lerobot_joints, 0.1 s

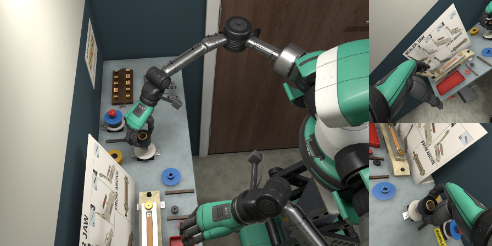R joints 107 52 -97 86 98 -52 -3, 620 -195 102, 0 1 -100, 80 60 1, 49, tips 15 13 124, 24 76 125, 6 77 125, -10 43 56, -22 42 51. L joints 119 66 -74 113 88 -89 39, 481 228 299, 0 0 -100, -99 16 0, 96, tips 15 12 123, 21 -106 124, 4 -106 125, -13 -107 122, -28 -104 102. Torso joints 219. Camera 589 537 1115, -9 -60 -79, -99 16 0
{"right_j1.pos": 106.7, "right_j2.pos": 51.6, "right_j3.pos": -97.5, "right_j4.pos": 86.1, "right_j5.pos": 97.5, "right_j6.pos": -51.7, "right_j7.pos": -3.4, "right_grip.pos": 51, "right_thumb_x.pos": 14.9, "right_thumb_y.pos": 13.0, "right_thumb_z.pos": 124.2, "right_index_x.pos": 24.0, "right_index_y.pos": 76.3, "right_index_z.pos": 125.3, "right_middle_x.pos": 6.5, "right_middle_y.pos": 77.1, "right_middle_z.pos": 125.1, "right_ring_x.pos": -10.0, "right_ring_y.pos": 43.1, "right_ring_z.pos": 55.9, "right_little_x.pos": -21.8, "right_little_y.pos": 41.8, "right_little_z.pos": 51.2, "left_j1.pos": 119.0, "left_j2.pos": 65.5, "left_j3.pos": -74.3, "left_j4.pos": 112.6, "left_j5.pos": 87.9, "left_j6.pos": -89.1, "left_j7.pos": 38.6, "left_grip.pos": 100, "left_thumb_x.pos": 15.1, "left_thumb_y.pos": 12.0, "left_thumb_z.pos": 123.1, "left_index_x.pos": 21.1, "left_index_y.pos": -105.7, "left_index_z.pos": 124.2, "left_middle_x.pos": 4.0, "left_middle_y.pos": -106.2, "left_middle_z.pos": 125.3, "left_ring_x.pos": -12.5, "left_ring_y.pos": -106.9, "left_ring_z.pos": 121.5, "left_little_x.pos": -28.1, "left_little_y.pos": -104.4, "left_little_z.pos": 102.2, "t1.pos": 219.1}

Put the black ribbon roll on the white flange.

{"right_j1.pos": 103.4, "right_j2.pos": 51.8, "right_j3.pos": -98.0, "right_j4.pos": 86.4, "right_j5.pos": 95.6, "right_j6.pos": -48.4, "right_j7.pos": -3.4, "right_grip.pos": 35, "right_thumb_x.pos": 17.7, "right_thumb_y.pos": 34.0, "right_thumb_z.pos": 121.2, "right_index_x.pos": 22.7, "right_index_y.pos": 64.8, "right_index_z.pos": 123.4, "right_middle_x.pos": 6.4, "right_middle_y.pos": 66.4, "right_middle_z.pos": 122.4, "right_ring_x.pos": -10.2, "right_ring_y.pos": 43.4, "right_ring_z.pos": 55.6, "right_little_x.pos": -21.1, "right_little_y.pos": 40.9, "right_little_z.pos": 52.0, "left_j1.pos": 119.0, "left_j2.pos": 65.6, "left_j3.pos": -74.2, "left_j4.pos": 112.7, "left_j5.pos": 87.9, "left_j6.pos": -89.1, "left_j7.pos": 38.6, "left_grip.pos": 100, "left_thumb_x.pos": 15.1, "left_thumb_y.pos": 12.0, "left_thumb_z.pos": 123.1, "left_index_x.pos": 21.1, "left_index_y.pos": -105.7, "left_index_z.pos": 124.2, "left_middle_x.pos": 4.0, "left_middle_y.pos": -106.2, "left_middle_z.pos": 125.3, "left_ring_x.pos": -12.5, "left_ring_y.pos": -106.9, "left_ring_z.pos": 121.5, "left_little_x.pos": -28.1, "left_little_y.pos": -104.4, "left_little_z.pos": 102.2, "t1.pos": 219.1}
